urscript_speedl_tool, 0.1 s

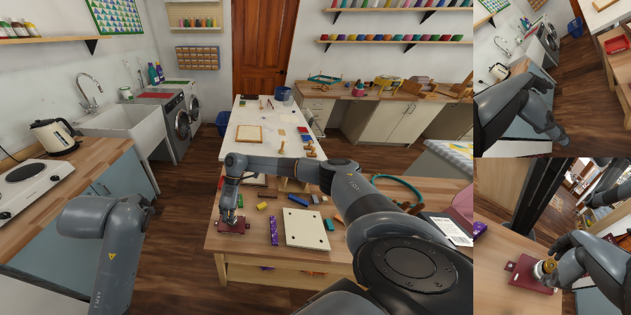R -19 595 364, 0 100 -1, -30 -1 -96, 43, tips 17 17 124, 26 76 125, 6 76 124, -13 40 67. L -295 465 263, 0 100 0, 38 0 -92, 96, tips 17 13 122, 29 -106 123, 6 -107 125, -18 -107 121. Base. Camera 689, 0 63 78, 100 0 0

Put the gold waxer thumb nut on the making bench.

speedl(in_tool([0.000, 0.000, 0.000, -0.02, 0.04, 1.84]), a=5) # right
rq_move(195) # right
set_thumb([0.000, 0.039, 0.000]) # right
set_index([-0.005, -0.044, 0.000]) # right
set_middle([0.000, -0.039, 0.000]) # right
set_ring([0.000, 0.000, 0.000]) # right
speedl(in_tool([0.000, 0.000, 0.000, 0.00, 0.00, 0.00]), a=5) # left
rq_move(0) # left
set_thumb([0.000, 0.000, 0.000]) # left
set_index([0.000, 0.000, 0.000]) # left
set_middle([0.000, 0.000, 0.000]) # left
set_ring([0.000, 0.000, 0.000]) # left
set_base([0.000, 0.000, 0.00])
